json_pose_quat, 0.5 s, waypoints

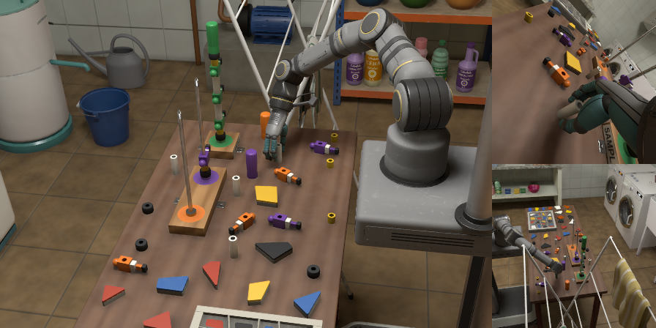R 401 -247 28, -4 2 -100, 38 93 0, 35, tips 13 15 105, 20 63 105, 5 63 105. Base. Camera 158 1237 1069, 18 -79 -58, -98 -19 -4
{"arm": {"position": [0.401, -0.247, 0.028], "rotation": [0.024, -0.192, -0.981, -0.005], "gripper": 0.035, "thumb": [0.013, 0.015, 0.105], "index": [0.020, 0.063, 0.105], "middle": [0.005, 0.063, 0.105]}, "base": [0.000, 0.000, 0.000]}

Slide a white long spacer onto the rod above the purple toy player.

{"arm": {"position": [0.401, -0.247, 0.027], "rotation": [0.024, -0.195, -0.981, -0.005], "gripper": 0.010, "thumb": [0.013, 0.029, 0.105], "index": [0.020, 0.049, 0.105], "middle": [0.005, 0.049, 0.105]}}
